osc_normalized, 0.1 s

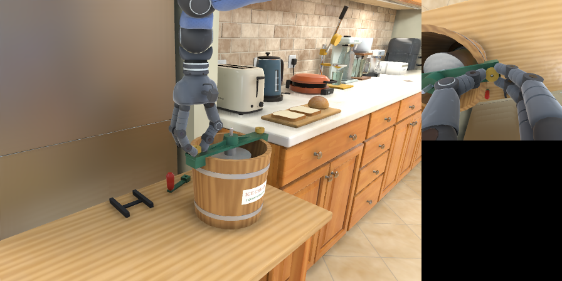R 586 -622 240, -1 1 -100, 63 77 0, 14, tips 0 -21 176, 15 14 178, -15 15 178. Base. Camera 290 38 513, 34 -88 -34, -93 -37 2

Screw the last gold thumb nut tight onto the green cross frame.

[0.001, 0.002, 0.001, -0.009, 0.004, -0.174, 1.00, 0.000, 0.014, -0.008, 0.000, -0.007, -0.003, 0.000, -0.009, -0.006, 0.000, 0.000, 0.000]
